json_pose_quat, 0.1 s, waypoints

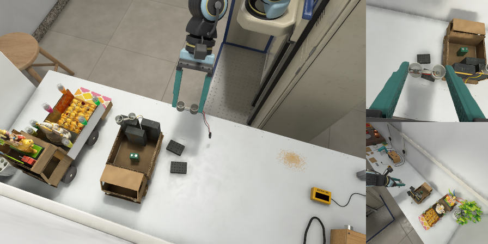R 665 -268 248, 66 3 -75, 9 -99 4, 58. Camera 965 -191 816, -40 -12 -91, -30 95 1
{"arm": {"position": [0.665, -0.268, 0.248], "rotation": [0.002, 0.935, 0.051, 0.351], "gripper": 0.058}}

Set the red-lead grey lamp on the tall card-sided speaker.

{"arm": {"position": [0.673, -0.319, 0.238], "rotation": [-0.061, 0.912, 0.221, 0.340], "gripper": 0.052}}
